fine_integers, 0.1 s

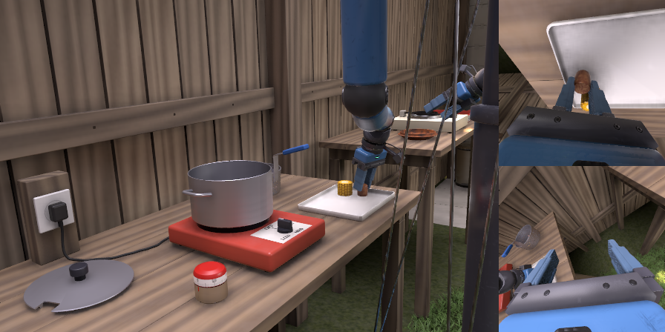R 463 -296 233, 69 44 -57, 30 -90 -32, 94. L 407 18 38, 28 9 -96, -32 95 0, 28. Base. Camera -745 715 423, 94 -27 -23, -29 -96 -6
46288,-29627,23288,-24498,-1997,-11395,9400,40687,1835,3791,-4687,28101,677,2827,0,0,0

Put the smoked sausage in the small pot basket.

46292,-29629,23285,-24497,-1998,-11397,9400,40691,1833,4368,-4670,28101,676,2686,12,-9,-1
